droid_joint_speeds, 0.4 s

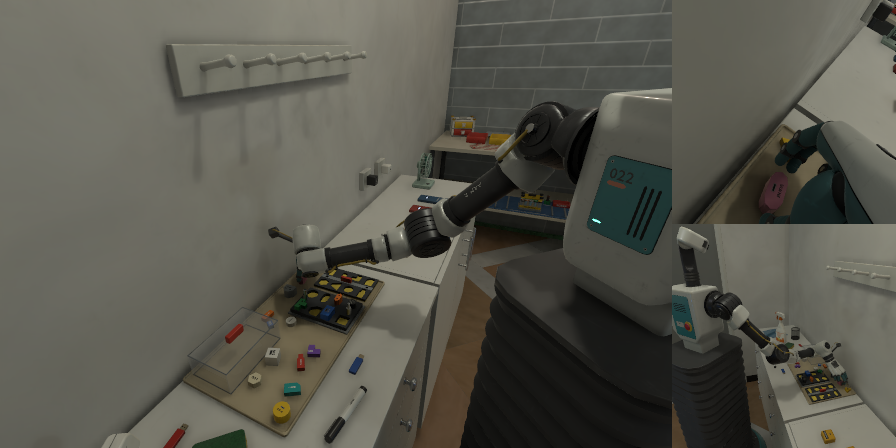R joints 19 32 55 -9 -79 118, 390 -639 861, 21 -14 -97, -55 -84 0, 49, tips 15 14 124, 24 78 126, 6 79 126, -10 40 66, -21 39 60. Torso joints 456. Base. Camera 545 267 1487, -26 -86 -45, -95 30 -3

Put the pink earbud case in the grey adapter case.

[0.02, -0.02, -0.07, -0.02, 0.05, 0.01, 0.49, 0.000, 0.000, 0.000, 0.000, 0.000, 0.000, 0.000, 0.000, 0.000, 0.000, 0.000, 0.000, 0.000, 0.000, 0.000, 0.000, 0.000, 0.000, 0.000]
